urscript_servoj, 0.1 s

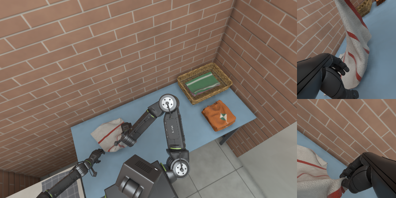R joints 121 24 -118 134 59 -81 124, 435 -53 283, 14 0 -99, 98 -15 14, 0, tips 9 34 103, 18 44 106, 2 45 107, -11 39 103, -24 40 92. L joints 92 70 -129 126 33 -16 40, 410 180 116, 11 -14 -98, -63 76 -18, 44, tips 13 -11 105, 18 -67 105, 3 -68 105, -10 -68 102, -23 -70 91. Torso joints 778. Base. Camera -30 -69 1328, 49 -18 -85, -45 -89 -7
servoj([2.1107, 0.4154, -2.0619, 2.3393, 1.0266, -1.4128, 2.1681]) # right
rq_move(255) # right
set_thumb([0.009, 0.034, 0.103]) # right
set_index([0.018, 0.044, 0.106]) # right
set_middle([0.002, 0.045, 0.107]) # right
set_ring([-0.011, 0.039, 0.103]) # right
set_little([-0.024, 0.040, 0.092]) # right
servoj([1.6019, 1.2209, -2.2484, 2.1990, 0.5808, -0.2823, 0.7041]) # left
rq_move(115) # left
set_thumb([0.013, -0.011, 0.105]) # left
set_index([0.018, -0.067, 0.105]) # left
set_middle([0.003, -0.068, 0.105]) # left
set_ring([-0.010, -0.068, 0.102]) # left
set_little([-0.023, -0.070, 0.091]) # left
set_torso([0.778])
set_base([0.000, 0.000, 0.0000])

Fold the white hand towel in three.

servoj([2.1848, 0.3410, -2.0687, 2.2752, 1.2254, -1.4220, 2.2482]) # right
set_thumb([0.016, 0.058, 0.092]) # right
set_index([0.016, 0.028, 0.099]) # right
set_middle([0.004, 0.034, 0.102]) # right
set_ring([-0.010, 0.039, 0.102]) # right
servoj([1.5978, 1.2209, -2.2456, 2.1978, 0.5771, -0.2814, 0.7062]) # left
rq_move(114) # left
set_index([0.018, -0.068, 0.105]) # left
